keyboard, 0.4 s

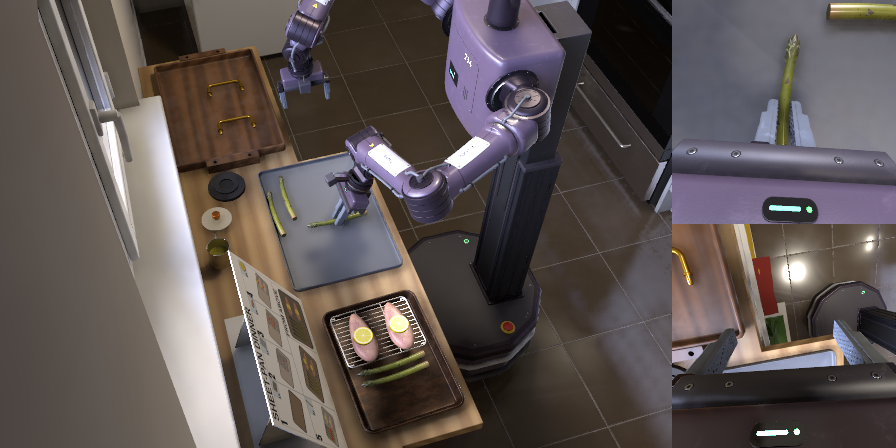R -96 1439 1622, 6 98 17, 97 -9 21, 110. L -7 1572 1298, -38 92 -12, -29 0 96, 13. Base. Camera 1592, -1 78 63, 100 1 0

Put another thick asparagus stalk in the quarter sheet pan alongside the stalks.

L> r6 x5
